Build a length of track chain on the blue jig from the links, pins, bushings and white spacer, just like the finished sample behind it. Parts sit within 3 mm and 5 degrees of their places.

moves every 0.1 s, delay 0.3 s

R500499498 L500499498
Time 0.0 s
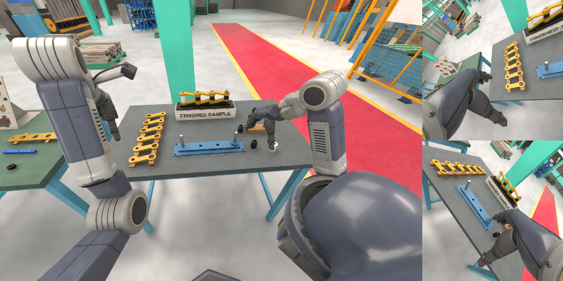C543 R541587349500600500451500587096t515488623i521606624m504606625r487607622l472604602e587601306 L428570342500600500549500413096t515512623i521394624m504394625r487393622l472396602e450586284 E471543

hold
Li501500500r500511501l500502501
R499499499 Li502500500m501500500r500542494l502524507
Li502500500m502500500r502563467l506554496
Lr503550448l507560468
Ll505537455
Ll501510465
Ll500500486
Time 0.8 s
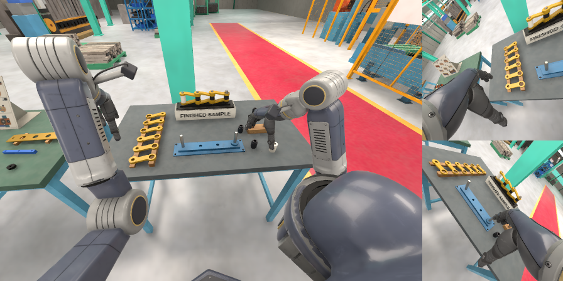C543 R541587349500600500451500587096t515488623i521606624m504606625r487607622l472604602e587601306 L428570342500600500549500413096t515512623i523395624m505394625r489451601l476439605e450585284 E471543

Lr500499495l500499495
Ll500499497
Ri501500500r500489501l500498501 Lr500500498l501500498
Ri502500500m501500500r500458494l502476507 Lr500500499
Ri502500500m502500500r502437467l506446496
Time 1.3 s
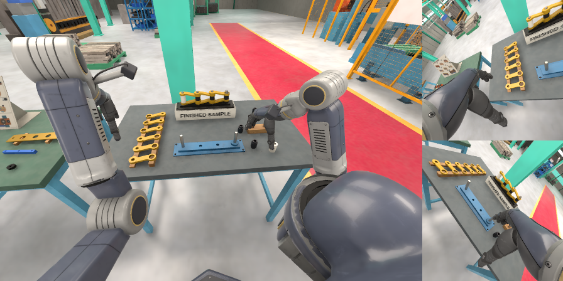C543 R541587349500600500451500587096t515488623i521606624m504606625r487607622l472604602e587601306 L428570342500600500549500413096t515512623i523394624m506394625r490460568l478461561e450585284 E471543

Rm502500500r503450448l507440468
Rl505463455
Rl501490465
Rl500500486
Rr500501495l500501494
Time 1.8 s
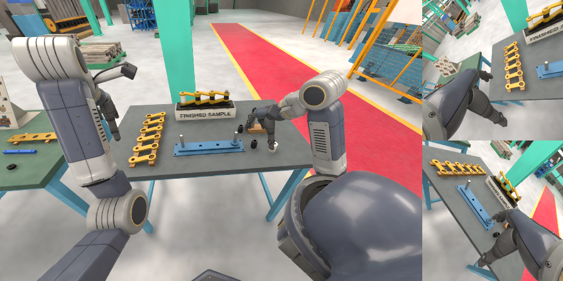C543 R541587349500600500451500587096t515488623i523605624m506606625r490540580l478541586e587601306 L428570342500600500549500413096t515512623i523394624m506394625r490460566l479461560e450585284 E471543

R500497498 L499497499
R500491498e500492500 L499491499e500492500
R499483499e500484500 L499483498e500484500
R499476498e500478502 L500477498e500478500
R500473498e500476504 L500474498e499476501
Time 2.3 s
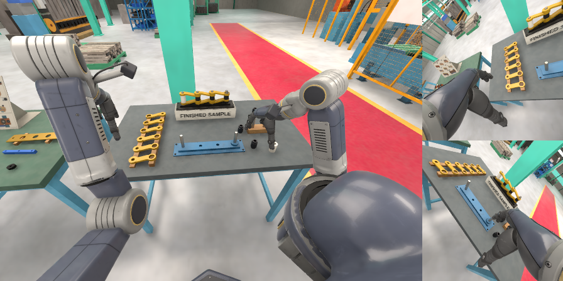C543 R541586349500600500451500587096t515488623i523606624m506606625r490540567l479539560e587601306 L428569342500600500549500413096t515512623i523394624m506394625r490460566l479461560e450585284 E471543

R500477498e500478502 L500477498e500478501
R500481499e500482500 L499481498e500481500
R500481499e500482500 L500482498e500482500
R499481498e499481500 L500481498e500482500
R499481498e499482499 L499481498e500481500
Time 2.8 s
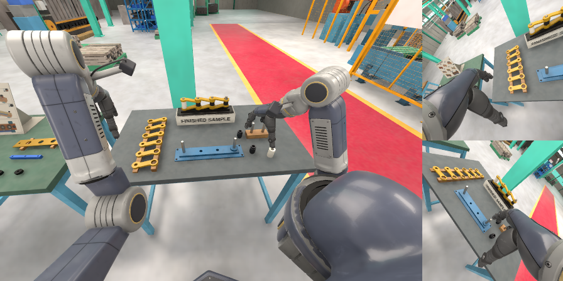C543 R541585349500600500451500587096t515488623i523606624m506606625r490540566l479539560e587601307 L428568342500600500549500413096t515512623i523394624m506394625r490460566l479461560e450585284 E471543

R500483498e499483497 L499483498e500483499
R500489498e499489496 L500489499e500489498
L500496499e500496499
hold
hold
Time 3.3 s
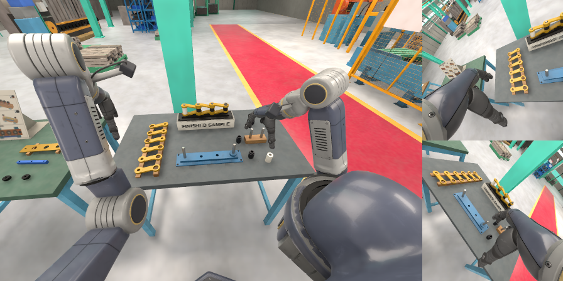C543 R541586349500600500451500587096t515488623i523606624m506606625r490540566l479539560e587601306 L428569342500600500549500413096t515512623i523394624m506394625r490460566l479461560e450586284 E471543

R499498499
hold
B501500499
B506500496
B513500491
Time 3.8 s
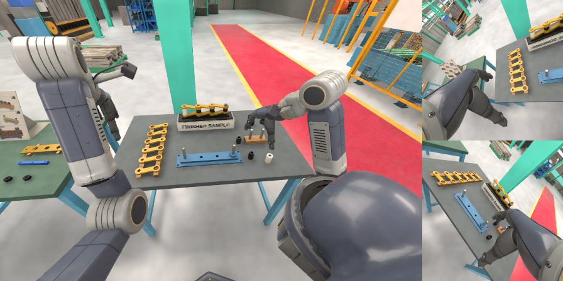C543 R541587349500600500451500587096t515488623i523606624m506606625r490540566l479539560e587601305 L428570342500600500549500413096t515512623i523394624m506394625r490460566l479461560e450585284 E471543

B520499486
B526499482
B532499478
B538498473
B543497470
